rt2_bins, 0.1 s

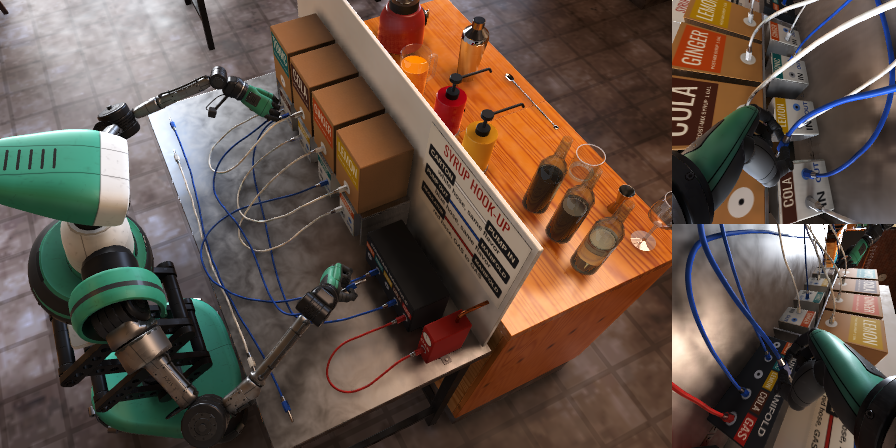R 588 -288 937, 76 -10 -64, 2 99 -14, 2, tips 18 35 106, 18 60 109, 7 45 61, -10 44 55, -22 42 50. L 620 378 929, 56 17 -81, -40 91 -8, 3, tips 17 -35 107, 18 -59 108, 7 -46 63, -10 -44 55, -23 -42 50. Base. Camera 289 -859 2192, 22 51 -83, 91 -41 0

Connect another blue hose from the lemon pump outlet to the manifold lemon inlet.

0 131 128 121 127 134 130 255 128 128 128 128 128 128 128 128 128 128 128 128 128 128 128 128 125 122 136 129 117 255 128 128 128 128 128 128 128 128 128 128 128 128 128 128 128 128 128 128
